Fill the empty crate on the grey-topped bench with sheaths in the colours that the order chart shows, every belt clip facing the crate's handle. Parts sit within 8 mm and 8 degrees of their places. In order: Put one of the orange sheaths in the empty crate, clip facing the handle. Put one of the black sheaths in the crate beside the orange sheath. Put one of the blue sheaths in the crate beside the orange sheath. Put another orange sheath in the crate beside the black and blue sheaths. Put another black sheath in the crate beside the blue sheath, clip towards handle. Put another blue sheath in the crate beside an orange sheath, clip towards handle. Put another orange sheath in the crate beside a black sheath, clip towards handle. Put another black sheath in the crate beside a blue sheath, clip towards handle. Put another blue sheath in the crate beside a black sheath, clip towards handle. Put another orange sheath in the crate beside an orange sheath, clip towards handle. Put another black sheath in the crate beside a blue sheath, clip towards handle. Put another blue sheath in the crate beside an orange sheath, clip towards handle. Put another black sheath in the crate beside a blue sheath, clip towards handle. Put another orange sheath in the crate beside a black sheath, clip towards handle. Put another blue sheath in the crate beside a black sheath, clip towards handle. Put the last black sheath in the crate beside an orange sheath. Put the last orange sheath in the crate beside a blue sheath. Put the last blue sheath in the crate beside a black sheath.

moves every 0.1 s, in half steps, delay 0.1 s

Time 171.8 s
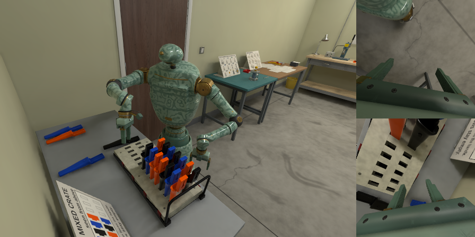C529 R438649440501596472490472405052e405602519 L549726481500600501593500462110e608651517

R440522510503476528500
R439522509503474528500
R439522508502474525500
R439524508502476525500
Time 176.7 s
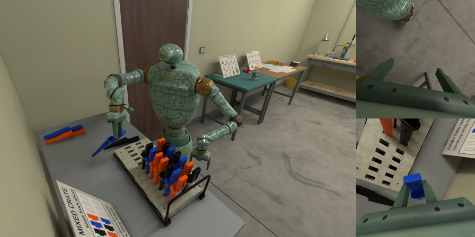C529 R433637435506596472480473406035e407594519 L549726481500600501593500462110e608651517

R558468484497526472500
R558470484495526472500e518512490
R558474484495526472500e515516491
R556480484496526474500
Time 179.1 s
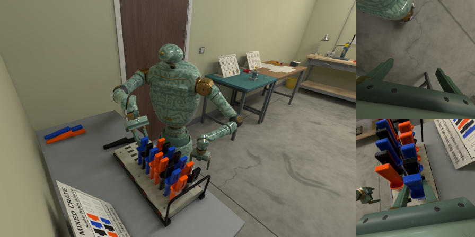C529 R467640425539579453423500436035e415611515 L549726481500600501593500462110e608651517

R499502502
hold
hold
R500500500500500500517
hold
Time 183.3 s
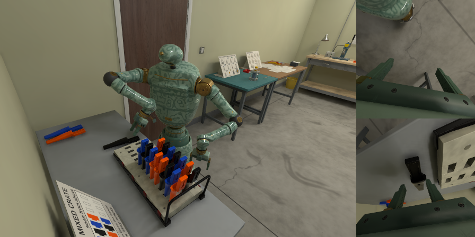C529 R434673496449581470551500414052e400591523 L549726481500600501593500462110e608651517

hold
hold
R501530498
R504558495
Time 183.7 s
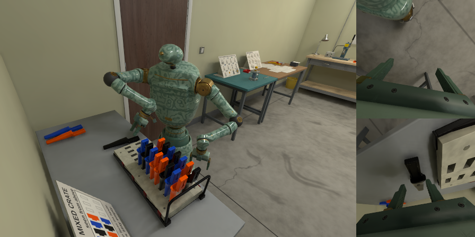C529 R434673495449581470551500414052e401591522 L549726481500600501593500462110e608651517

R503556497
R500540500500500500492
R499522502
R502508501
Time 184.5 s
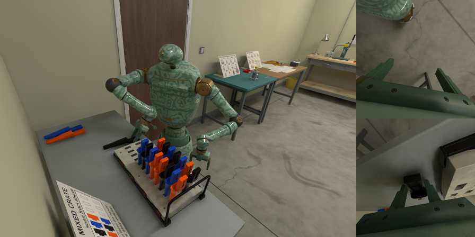C529 R435686495449581470550500414044e403600520 L549726481500600501593500462110e608651517

R500500500500500500490
R500500500500500500490
R500494500500500500490
R500472500499502497500
R497446497498506495500
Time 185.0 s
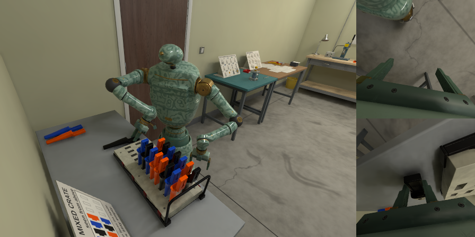C529 R434685495449581470550500414035e403600520 L549726481500600501593500462110e608651517

R489428482497512488500
R480422467496518480500e449466540
R476424452496520476500
R477430439496522476500
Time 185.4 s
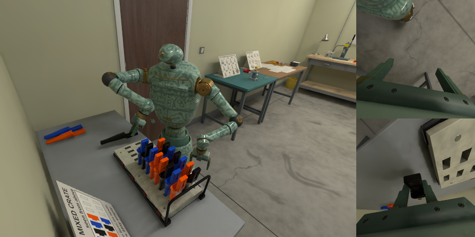C529 R432671491455585473542494410035e395592526 L549726481500600501593500462110e608651517

R489436433494522475500
R499442434495522473500
R510450439495524473500
R518456442495524473500
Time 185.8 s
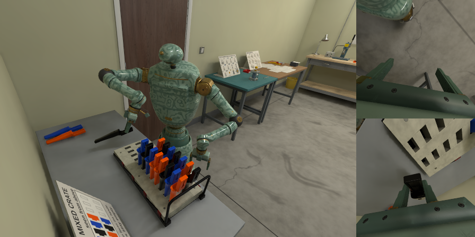C529 R430657476468592477524484404035e390589531 L549726481500600501593500462110e608651518

R527460446493522473500
R533462451492522474500
R541462459494524475500
R545460463495524473500
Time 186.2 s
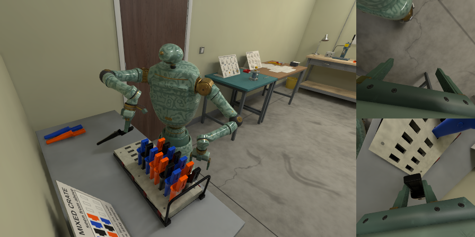C529 R435648464484596478502478403035e393590528 L549726481500600501593500462110e608651517

R549462465493522473500
R552464469493522473500
R556466473495524473500
R558466474495524473500
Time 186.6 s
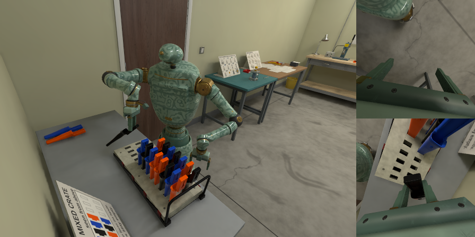C529 R446639456500597475479476405035e398591524 L549726481500600501593500462110e608651517

R560466475493522473500e524520482
R560468475493522473500
R558472474495524473500
R558474474495524473500
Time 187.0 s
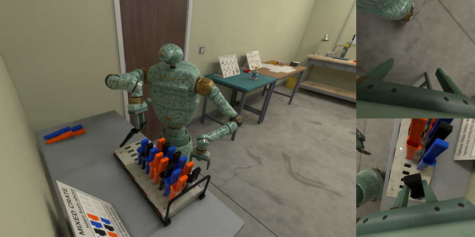C529 R459632450515594470458479412035e404595520 L549726481500600501593500462110e608651517

R556478473493522473500
R553482471493522473500
R549486470494524471500
R543490469495524473500
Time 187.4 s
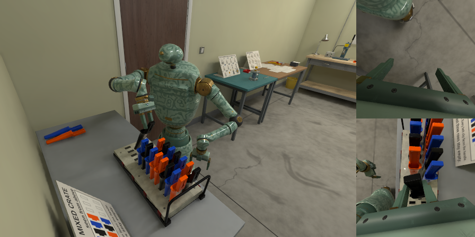C529 R472627444528589463439487422035e410598517 L549726481500600501593500462110e608651517

R530494472495522473500
R519500478494520475500
R506500487496514485500
R502500496498504495500
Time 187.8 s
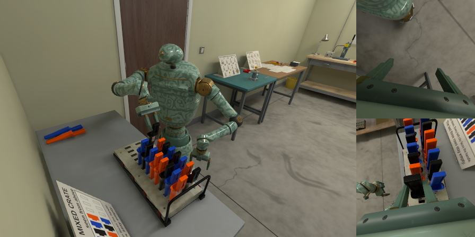C529 R479626438539580454425499434035e413605516 L549726481500600501593500462110e608651517

hold
R499498502
hold
hold
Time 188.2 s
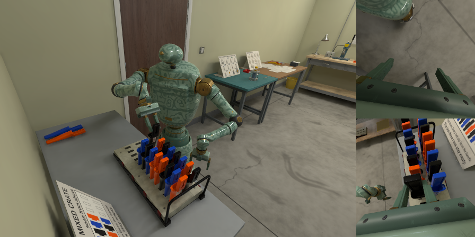C529 R479627437540579453423500436035e413606516 L549726481500600501593500462110e608651517

R501498503
R500498504
hold
hold
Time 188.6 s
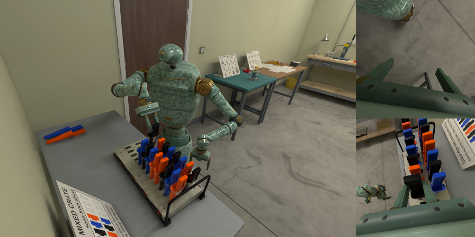C529 R479626438540579453424500436035e413606516 L549726481500600501593500462110e608651517

hold
R509512491500502500500
R515526482497502501505
R510528487
R502524496
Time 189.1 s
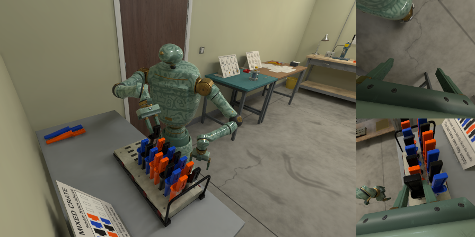C529 R481629436539579452423499436035e415607515 L549726481500600501593500462110e608651517

R498524504
R498526505
R496530505
R496532505
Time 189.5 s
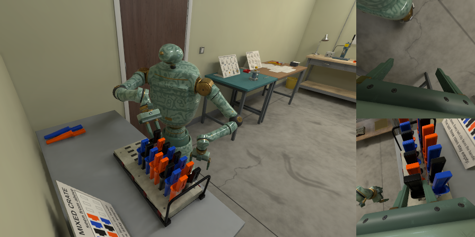C529 R481635436539579452423499436035e415611516 L549726481500600501593500462110e608651517

R498528505
R498520504
R499510502
R499504502
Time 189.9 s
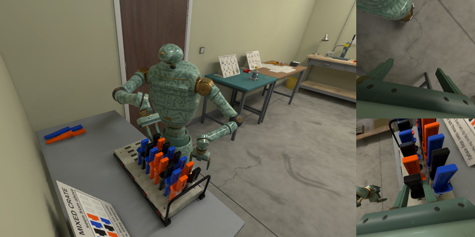C529 R480641436539578452423499436035e413615517 L549726481500600501593500462110e608651517

hold
hold
R499504502502500501517
hold
hold
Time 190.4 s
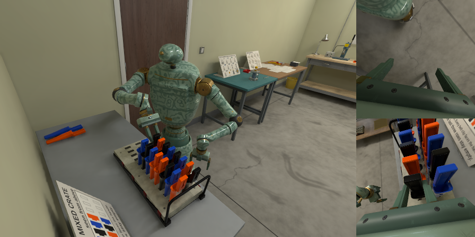C529 R480641436539579452423499436044e413615517 L549726481500600501593500462110e608651517

hold
R488492512499498502500
R463484527501494507500
R439482543502488514500e448486522
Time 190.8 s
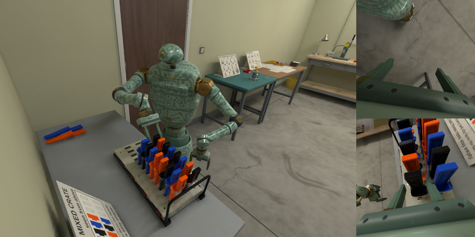C529 R479641437539579452423499436052e412615517 L549726481500600501593500462110e608651517

R422490550502480521500
R415500551502476525500
R411506552505474527500
R409508551505474527500
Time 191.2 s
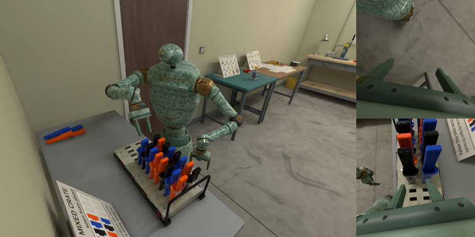C529 R463640447533584457433489426052e399611523 L549726481500600501593500462110e608651517

R408512553503474528500
R406514552503474528500
R407514550505476527500
R405516549505476527500
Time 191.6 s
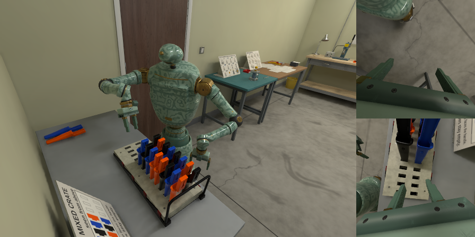C529 R442642458522591464452478415052e386605533 L549726481500600501593500462110e608651517

R408516548505474528500
R408518548505474528500
R406518547503476528500
R406518547504476526500
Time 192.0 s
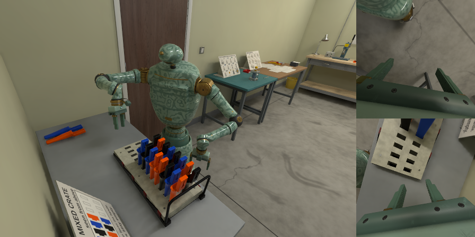C529 R422646468509595470475473407052e376601544 L549726481500600501593500462110e608651517

R407518545505476527500
R409520544505476528500
R409522544503476528500
R407522545503476528500
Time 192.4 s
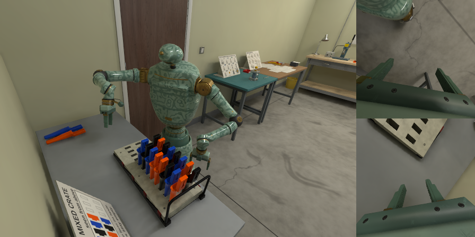C529 R401650478495596472499472404052e369599557 L549726481500600501593500462110e608651517

R408520544503476528500
R410522543504476526500
R410524543504476526500
R410524543503476528500
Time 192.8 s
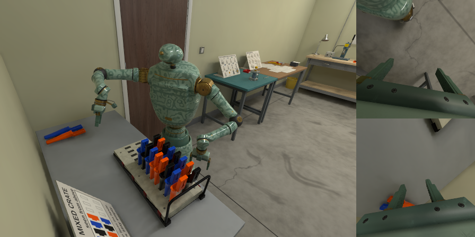C529 R381656488481594472522476406052e364599571 L549726481500600501593500462110e608651517

R410524543503476528500
R411526541504476526500
R411528541503476528500
R414528540501476527500
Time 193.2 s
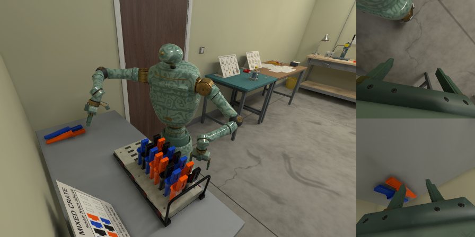C529 R360661497468589469544485412052e362601584 L549726481500600501593500462110e608651517

R417528537502476525500
R428532533503480523500
R442536526501486518500
R463528518501490512500
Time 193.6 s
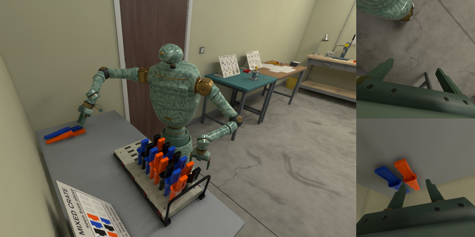C529 R342669505458583463561497421052e362604595 L549726481500600501593500462110e608651517

R485512509
hold
hold
hold
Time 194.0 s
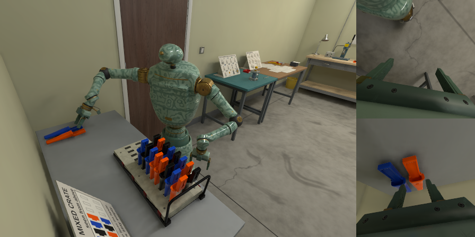C529 R337672507455581462565500424052e363605597 L549726481500600501593500462110e608651517

hold
hold
hold
R501500498
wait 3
R498534504
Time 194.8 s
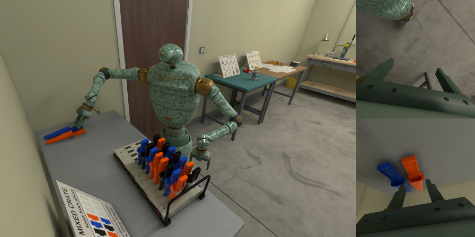C529 R337672507455581462565500424052e362605596 L549726481500600501593500462110e608651517

R498568505499500502500
R498562504
R499540502498498499492
R502520501
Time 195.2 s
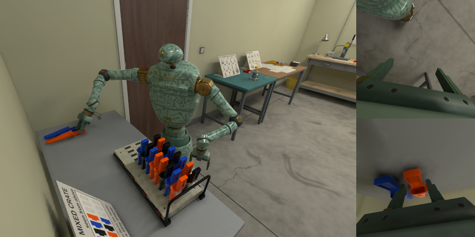C529 R336684507455581462565500424052e362608594 L549726481500600501593500462110e608651517

R502510501500500500500
hold
hold
R500498500499500502460
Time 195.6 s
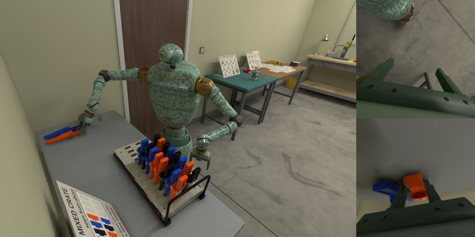C529 R337686507455581461565500424044e362609593 L549726481500600501593500462110e608651517

R500498500500500500460
R500498500500500500490
R500498500500500500490
R502494501500500500490
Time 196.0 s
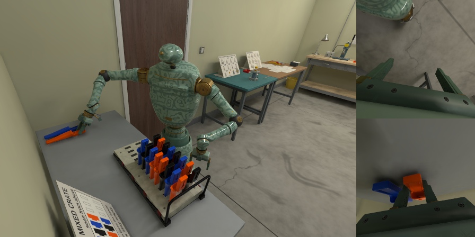C529 R337686507455580461565500424035e362609593 L549726481500600501593500462110e608651517

R502470501499502497500
R504444500499506493500
R513428495500514487500
R525420487498520479500
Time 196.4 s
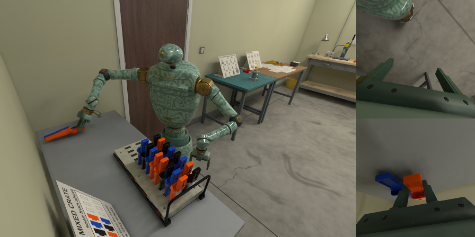C529 R337678507457582463562497422035e362607595 L549726481500600501593500462110e608651517

R540424479498524475500
R555430470497524472500
R568438461497524472500e498474455
R580446455499524473500
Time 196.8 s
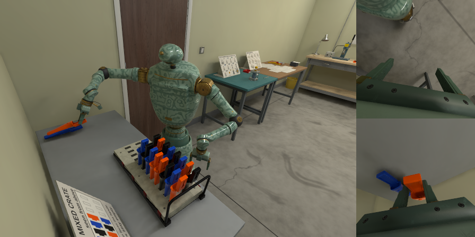C529 R347662502467589468546485412035e362603592 L549726481500600501593500462110e608651517

R586454451498524475500
R588462448498524475500
R588462446496524474500
R590462447496524474500
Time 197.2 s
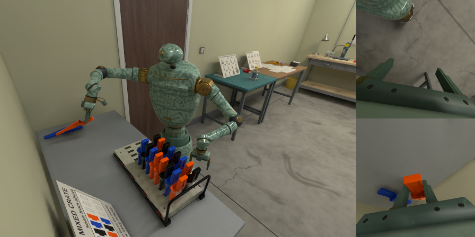C529 R366652491479594472524477406035e363598579 L549726481500600501593500462110e608651517

R589464448496524474500
R588466448498522475500
R588464446496522474500
R590464447496524474500
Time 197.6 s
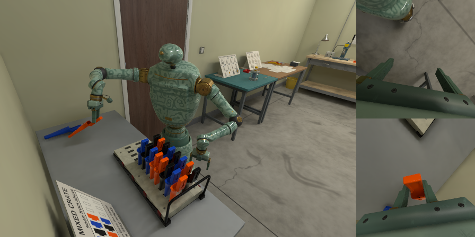C529 R386644479493596473502473404035e366596564 L549726481500600501593500462110e608651517

R589466448496524474500
R590468447496522474500
R588468446496522474500
R589468444496524474500
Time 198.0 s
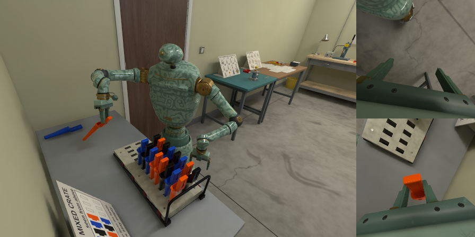C529 R407637467507596472479474406035e373595550 L549726481500600501593500462110e608651517

R591470445496524474500
R591472445496524474500
R590474442495524473500
R592476443495524473500
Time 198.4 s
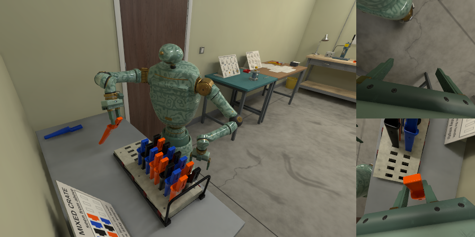C529 R427631454520592468456479413035e383596537 L549726481500600501593500462110e608651517

R592480443495526473500
R590484442495526473500
R581488447496524476500
R572492454496524476500
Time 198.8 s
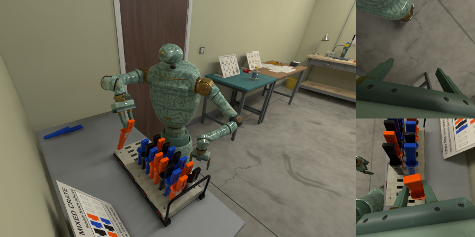C529 R447627442532586461437488424035e395598526 L549726481500600501593500462110e608651517

R557496462494524475500
R541500473496522476500
R520502485496514485500
hold
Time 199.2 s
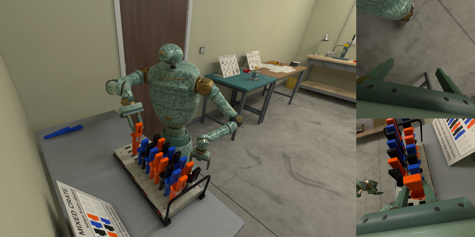C529 R459627434539579453424500436035e403603520 L549726481500600501593500462110e608651517

hold
R499498502
R500500500
R508512493502500501500
R514526484502500501505
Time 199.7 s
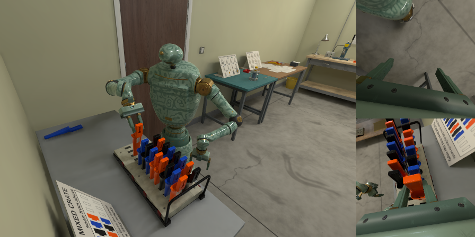C529 R459627434539578452423499436035e403604520 L549726481500600501593500462110e608651517

R510526487502500501500
R503522497
R498524504
R496528505
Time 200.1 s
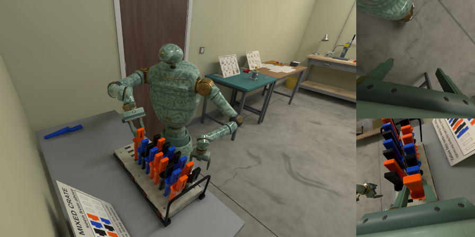C529 R461632431539579453423500436035e406606519 L549726481500600501593500462110e608651517

R497530507
R497532507
R496526505
R498520505
